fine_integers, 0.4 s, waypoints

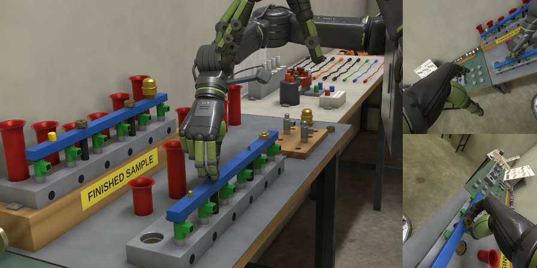R 426 146 130, -1 -1 -100, 8 100 -1, 17, tips 14 30 124, 24 63 126, 6 61 125, -10 41 57, -21 40 52. L 282 383 395, 0 0 -100, -100 0 0, 96, tips 15 12 123, 21 -106 124, 4 -106 125, -13 -107 122, -28 -104 102. Base. Camera 197 1099 519, 24 -92 -30, -97 -24 -4
42590,14582,13001,-1223,-31298,87,1694,1369,3022,12396,2379,6315,12551,567,6118,12524,-958,4106,5721,-2147,4039,5222,28206,38282,39532,22193,-22197,-12,9600,1507,1199,12309,2108,-10566,12423,400,-10619,12530,-1253,-10690,12154,-2813,-10437,10222,0,0,0

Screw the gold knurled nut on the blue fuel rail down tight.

42420,14560,12996,-10171,-29626,19,256,1962,5218,11597,2164,5136,12157,590,4972,12048,-969,4117,5727,-2094,4008,5257,28194,38313,39548,22215,-22198,-12,9600,1507,1199,12309,2108,-10564,12424,400,-10618,12530,-1253,-10691,12154,-2813,-10437,10222,-6,12,4
